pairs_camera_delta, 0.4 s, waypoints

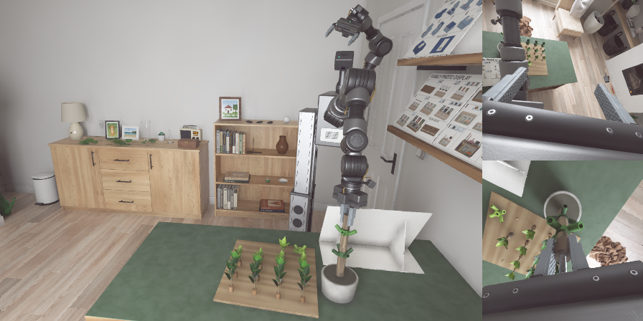R 378 215 1074, -1 96 29, 52 25 -82, 21. L 469 -589 1446, -61 72 -34, -79 -49 37, 110. Base. Camera 1627, 1 -96 -29

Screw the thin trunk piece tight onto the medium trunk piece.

R: position x=+0 y=+0 z=+0 rotation rx=-0.5 ry=+52.2 rz=+16.0 grip=-21 | L: position x=-1 y=+0 z=+0 | base forward=+0 left=+0 turn_left=+0.0
